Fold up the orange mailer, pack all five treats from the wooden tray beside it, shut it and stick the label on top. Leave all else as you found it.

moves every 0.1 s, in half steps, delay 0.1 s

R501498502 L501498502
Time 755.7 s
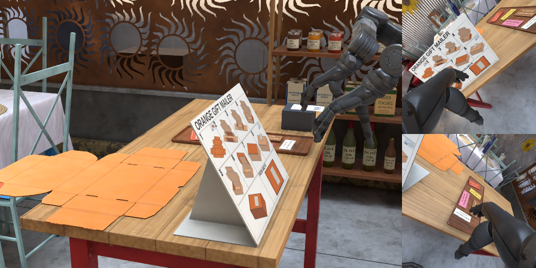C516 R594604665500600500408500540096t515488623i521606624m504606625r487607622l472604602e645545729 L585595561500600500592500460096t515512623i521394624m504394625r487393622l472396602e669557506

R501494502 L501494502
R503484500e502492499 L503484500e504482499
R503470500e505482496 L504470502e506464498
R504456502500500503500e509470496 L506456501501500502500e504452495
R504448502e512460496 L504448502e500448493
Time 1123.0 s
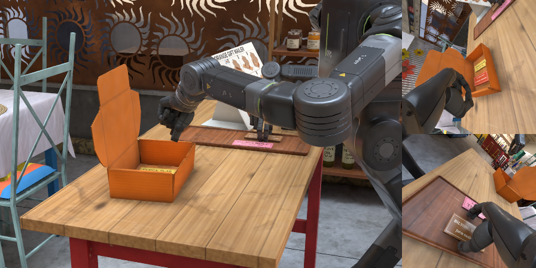C516 R556636701500600498463498407067t515505625i524587626m506587626r490540566l478539560e633583700 L483598565465594503515509402000t516459606i520450607m506455563r490457556l478458551e553558482

Ri500496500m500495500
Rt500504500i500496500m500495500
Ri500496500m500495500
Rt500504500i500495500m500494500
Rt500504500i500495500m500494500
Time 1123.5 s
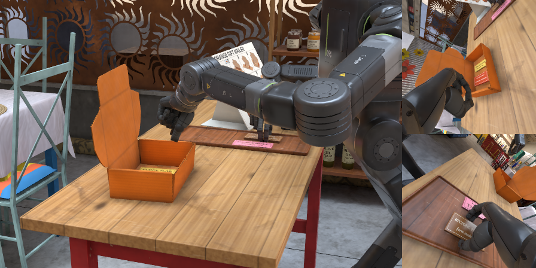C516 R556636701500600498463498407055t515510625i524580626m506579626r490540566l478539560e633583700 L483598565465594503515509402000t516459606i520450607m506455563r490457556l478458551e553558482

Rt500504500i500495500m500499500
Rt500499500i500494500
Rt500500499i500499500m500498499
Rt500508499i499496499m500494498r500500499l501500499
Rt501518499i499494499m500491498r500500497l501500497
Rt501523497i499491498m500490497
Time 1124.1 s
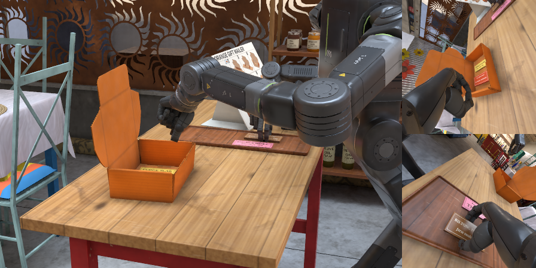C516 R556636701500600498463498407051t515510624i524576625m506576625r490540565l479539559e633583700 L483598565465594503515509402000t516459606i520450607m506455563r490457556l478458551e553558482

Rt501521498r500500497l501500497
Rt501522497i499489498m499488497r500500497l501501497
hold
Rr500500497l500500498
Rr500501497l500500498
hold
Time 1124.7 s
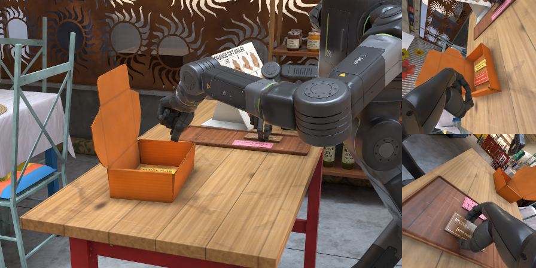C516 R556636701500600498463498407050t515511624i524575625m506576625r490540560l479540554e633583700 L483598565465594503515509402000t516459606i520450607m506455563r490457556l478458551e553558482

R500496500r500501497l500501498
R500490500
R499480498
R499464498r500501499l500501499
R499450498
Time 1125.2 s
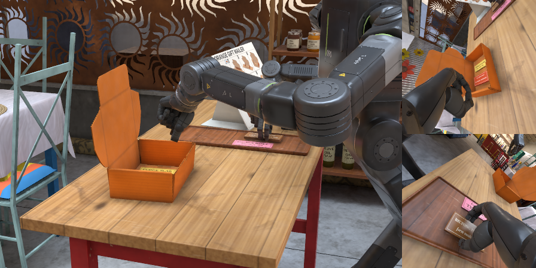C516 R556634701500600498463498407050t515511624i524575625m506575625r490541557l478541552e634582701 L483598565465594503515509402000t516459606i520450607m506455563r490457556l478458551e553558482

R499436498
R499432498
R499452498
hold
hold
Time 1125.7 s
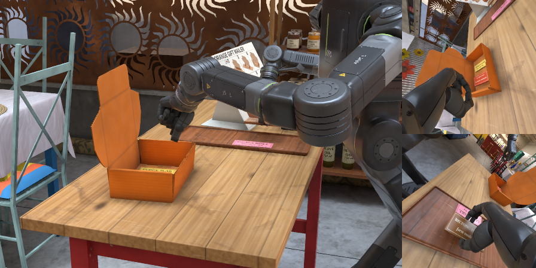C516 R556621701500600498463498407050t515511624i524575625m506575625r490542556l478541551e634579703 L483598565465594503515509402000t516459606i520450607m506455563r490457556l478458551e553558482

hold
R476474478500498500500t500520498i499491499m500490498r500501499
R453450455500496500500t500518498
R435444438500494500500t500517498i500492499m500491498
R428456431500494500500
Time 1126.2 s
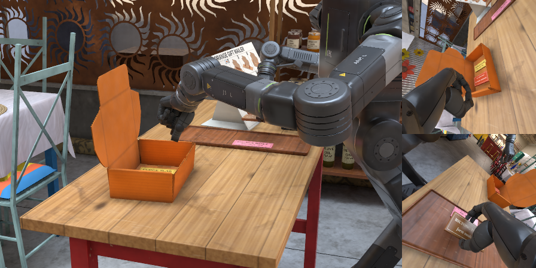C516 R551615696500600498465498406050t515511624i523575625m506576626r490543556l478541551e628579708 L483598565465594503515509402000t516459606i520450607m506455563r490457556l478458551e553558482

R423472425500494500500t500516499i500493499
R421482422498494501500
R416488418498494501500
R414490416498494501500t501515498m500492498
R416492418498494501500
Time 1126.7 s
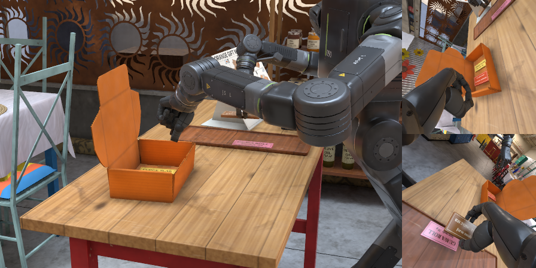C516 R531610677500600498470498405050t514510625i524575625m506576626r490543556l478541551e605579717 L483598565465594503515509402000t516459606i520450607m506455563r490457556l478458551e553558482

R416494418498494501500e388504505
R416494418500494503500e386514489
R414494416e386524472
R416496415498496501500e388530455
R416496415498496501500e390534441
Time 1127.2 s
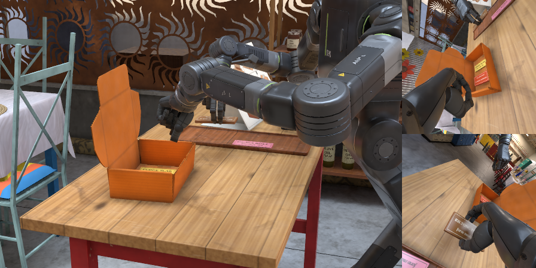C516 R511609657500600498475499403050t514510624i524575625m506576626r490543556l478541551e577582714 L482598565465594503515509402000t516459606i520450607m506455563r490457556l478458551e553558482

R416496415498496501500
R416498415500496503500
R417498417500496503500
R419498416
R420498417498496501500
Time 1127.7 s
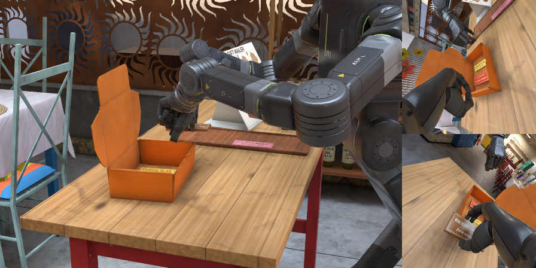C516 R489609637501600498478498402050t514510624i524575625m506576626r490543556l478541551e552587696 L482598564465594503515509402000t516459606i520450607m506455563r490457556l478458551e552558482

R422500420
R433514432501496502500
R447530444t502515499
R466554463
R480570480
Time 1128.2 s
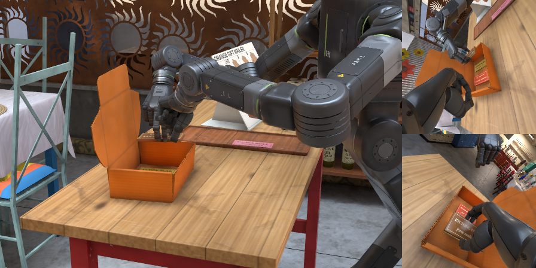C516 R472613620501600499481499402050t515510624i524575625m506576626r490543556l478541551e538586680 L482598564465594503515509402000t516459606i520450607m506455563r490457556l478458551e553558482

R494582492
R502580499
R503566500
R503546500
R501522502
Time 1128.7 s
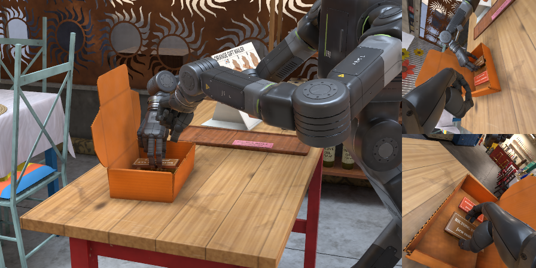C516 R471632619501600499481499402050t516510624i524575625m506575626r490543556l478541551e541590676 L482598564465594503515509402000t516459606i520450607m506455563r490457556l478458551e553558482

hold
R503500500
hold
hold
hold
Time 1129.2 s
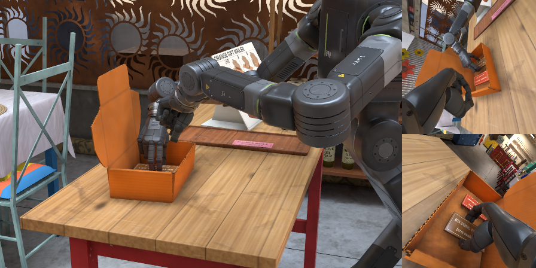C516 R471634619500600499481499402050t516510624i524575625m506575625r490543556l478541551e542591676 L482598564465594503515509402000t516459606i520450607m506455563r490457556l478458551e553558482

hold
R504496502
hold
hold
R503498500
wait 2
Rt500508500i499497500m500496499
Rt499500500i500499500m500499500
Rt500499500i500501500m500501500
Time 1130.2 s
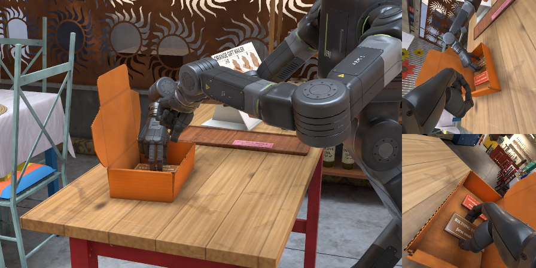C516 R471634619500600499481499402051t515510624i524576626m506576626r490543556l478541551e542591677 L482598564465594503515509402000t516459606i520450607m506455563r490457556l478458551e553558482

Rt500499500i500502500m500502500
Rt500499500i500503500m500503500
Rt500498500i500503500m500503500
Rt500493500i500511500m500511500r500499504l500500502
Rt500495500l500499503
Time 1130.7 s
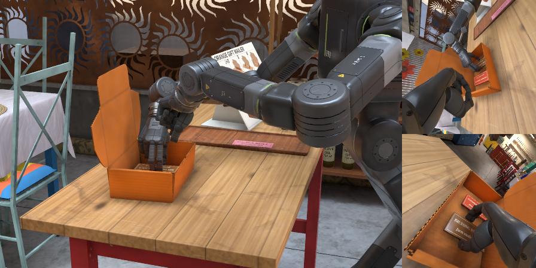C516 R471634619500600499481499402058t515507624i524579626m507580626r490543556l478541551e542591677 L482598564465594503515509402000t516459606i520450607m506455563r490457556l478458551e553558482

Rt500499500r500498507l501498506
Rt500502500
R503496500r499501503l500500503
Rr500500502l500500502
R501474502t500501500r500500502l500500502
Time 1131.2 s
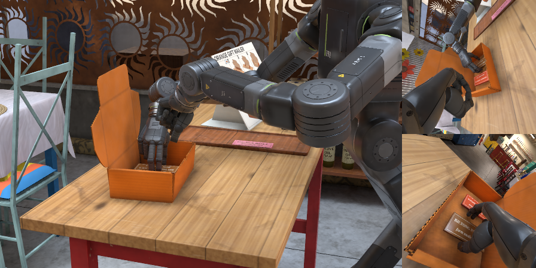C516 R471633619500600499481499402069t515505624i524588626m507589626r490541563l478540557e542591677 L482598564465594503515509402000t516459606i520450607m506455563r490457556l478458551e553558482

R501438502r500499502
R502406503
R507402507
R519414516
R534434530
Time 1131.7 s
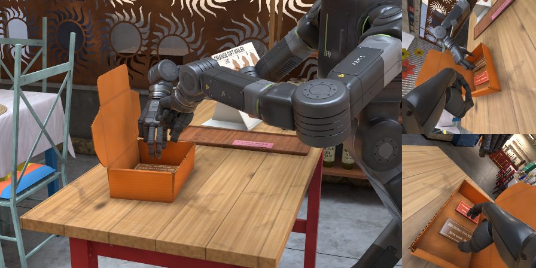C516 R472617620500600499481499402069t515505624i524588626m507589626r490541566l478539559e539587681 L482598564465594503515509402000t516459606i520450607m506455563r490457556l478458551e553558482

R551456547
R566476563499502498500
R577490572
R584496578500502500500e580506573
R584498578
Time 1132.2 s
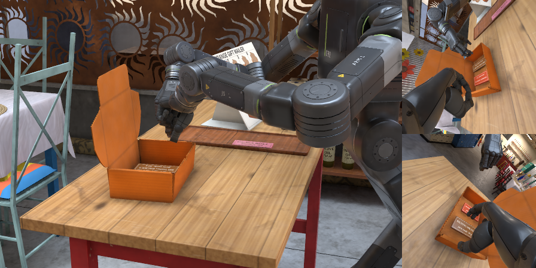C516 R487609633500600498479498402069t515505624i524588626m507589626r490541566l478539559e553587697 L482598564465594503515509402000t516459606i520450607m506455563r490457556l478458551e553558482

R584500578499502498500
R584500578499502498500
R584498578
R585498579
R585500579500502500500e609462554
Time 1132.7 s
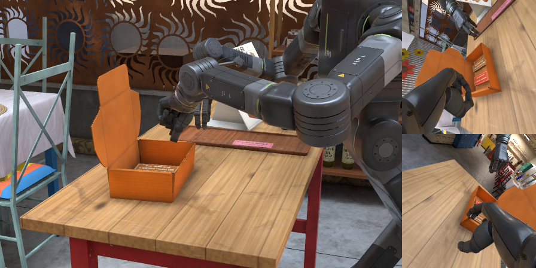C516 R507609653499600498478497402069t515505624i524588626m507589626r490541566l478539559e577581715 L482598565465594503515509402000t516459606i520450607m506455563r490457556l478458551e553558482

R585502576e613468536
R585504576502504499500e616478520
R584506578500504497500e613488502
R584510578500506497500e612500488
R580516573e604506476
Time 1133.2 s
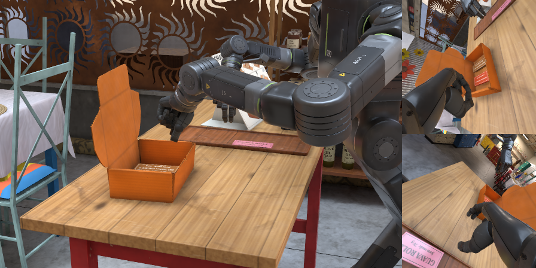C516 R528610672499600497475497403069t515505624i524588626m507589626r490541566l478539559e606577718 L483598565465594503515509402000t516459606i520450607m506455563r490457556l478458551e553558482

R573526566503504498500
R565540559503504498500
R554556550502504499500
R537552535502504499500
R519528516
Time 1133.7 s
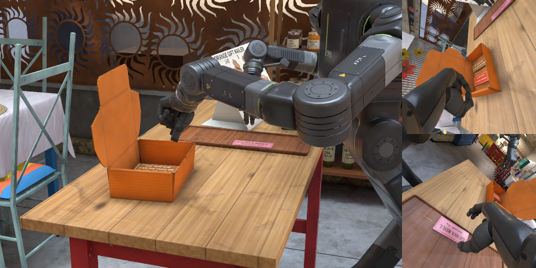C516 R544619687499600498472498404069t515505624i524588626m507589626r490541566l478539559e624578711 L483598565465594503515509402000t516459606i520450607m506455563r490457556l478458551e553559482

R505508504502500499500
hold
hold
hold
R499498498
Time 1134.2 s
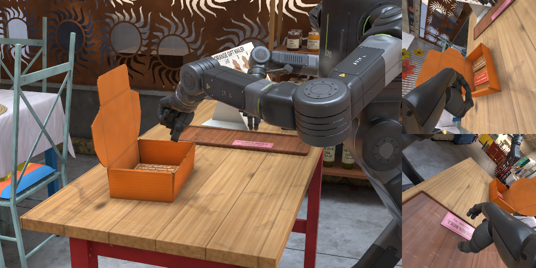C516 R546621688500600498471498404069t515505624i524588626m507589626r490541566l478539559e625578710 L483598565465594503515509402000t516459606i520450607m506455563r490457556l478458551e552559482

R496498498
hold
R496498498
hold
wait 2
R499530491t500501500i500501500
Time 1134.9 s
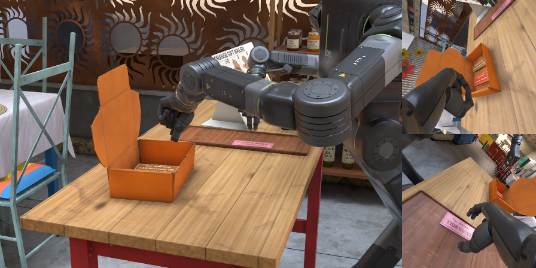C516 R545621688500600498471498404069t515505624i524588626m507589626r490541566l478539559e624579711 L483598565465594503515509402000t516459606i520450607m506455563r490457556l478458551e552559482

R497560485t500509500i499497500m500496499
R495568484t500502500i500499500m500498500l501500501
R497552490t500506500i500497500m500497500l501500500
R501530502t500498500m499500500
R504510512m499500500
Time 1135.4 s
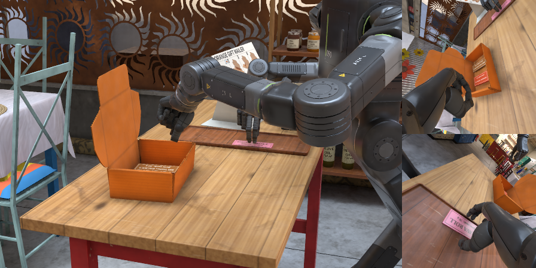C516 R545634686500600498471498404061t515511624i524586626m506586625r490541566l479539559e624582708 L483598565465594503515509402000t516459606i520450607m506455563r490457556l478458551e552559482

R505500516m500501500
R505498516m501500500l500500501
R505498516t500499500
R505498516
hold
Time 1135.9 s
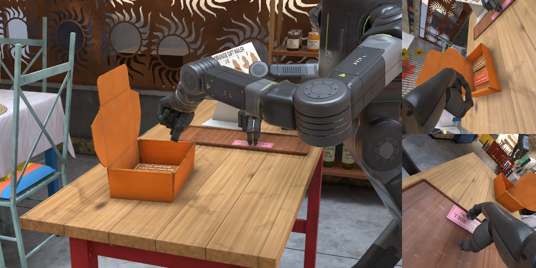C516 R546634690500600498471498404063t515508624i524586626m507586625r490541566l479539560e625581708 L483598565465594503515509402000t516459606i520450607m506455563r490457556l478458551e553559482

hold
R499490498
R499484496
R496486488
R495494479
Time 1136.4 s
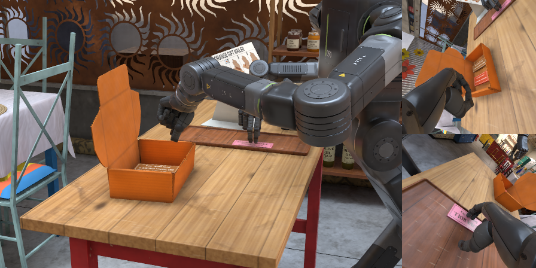C516 R546632690500600498471498404063t515508624i524586626m507586625r490541566l479539560e625581708 L483598565465594503515509402000t516459606i520450607m506455563r490457556l478458551e552559482

R494504482
R497514492
R499520498
R500520500
hold
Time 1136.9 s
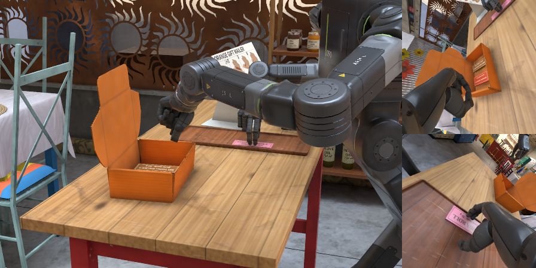C516 R545634688500600498472498404062t515508624i524585626m507585625r490541566l479539560e624582708 L483598565465594503515509402000t516459606i520450607m506455563r490457556l478458551e552558482

Ri500501500m499501501
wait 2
R500510500
R501506502i500502500
R501506509
R505506516m499502501
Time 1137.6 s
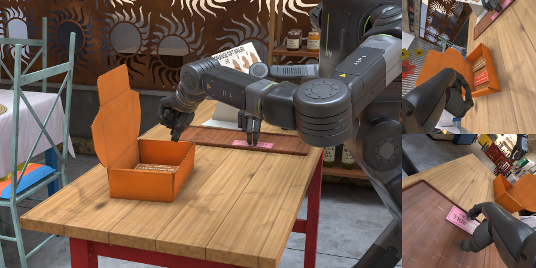C516 R545635688499600497472497404063t515508624i524586625m506586625r490541566l479539560e625582708 L483598564465594503515509402000t516459606i520450607m506455563r490457556l478458551e553559482

R505506521
R506506522
R506506525i500499500m500494501
R506506522m500492501
R505508516m500491501
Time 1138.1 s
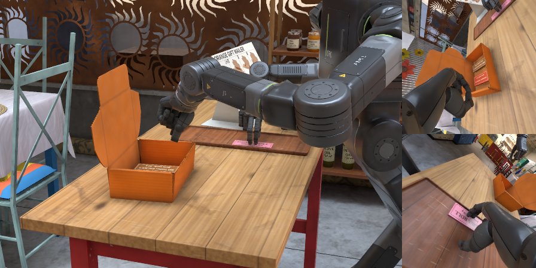C516 R546635692499600497472497404067t515508624i524586625m506592625r490541566l479539560e625581708 L483598564465594503515509402000t516459606i520450607m506455563r490457556l478458551e553559482

R504506509m500490500
R504500505m500488500
R501494502m500488500
R500488500m500492500
R499484498m500499500
